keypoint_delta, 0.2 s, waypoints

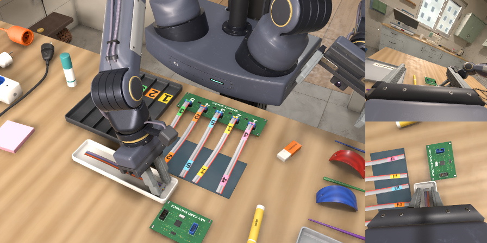R -45 628 449, 30 94 -19, -53 0 -85, 25. L 252 423 477, -61 7 -79, -76 -33 56, 110. Camera 653, 0 71 70, 100 0 0

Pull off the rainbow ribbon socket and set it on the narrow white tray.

R500492500501501500500501501 L500500500501499500501499500
